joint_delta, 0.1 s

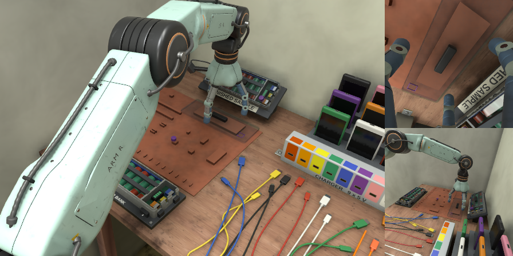R joints 34 48 49 7 73 10, 537 -365 46, 0 0 -100, 70 -72 0, 114, tips 0 -64 151, 57 32 151, -57 33 151. Torso joints 150. Camera -254 -161 608, 78 -12 -62, -13 -99 4

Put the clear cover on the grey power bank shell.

R500500500500500500528t500483495i514508495m486508495
